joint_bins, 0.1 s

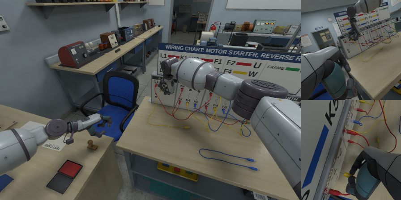R joints 95 20 -86 57 -104 75 -19, 955 -85 993, 50 52 -69, -31 -64 -70, 0, tips 24 43 133, 27 68 136, 9 56 78. L joints 48 68 -55 105 112 -18 -36, 649 256 918, 19 -45 -87, -74 52 -43, 13, tips 24 -35 133, 26 -82 136, 9 -55 93. Torso joints 531. Base. Head 0 38. Camera 161 0 1520, 79 0 -62, 0 -100 0

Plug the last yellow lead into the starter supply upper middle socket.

128 128 128 127 128 127 127 0 128 128 128 128 128 128 128 128 128 128 128 128 128 128 128 128 28 128 128 128 128 128 128 128 128 128 128 128 128 128 128 128
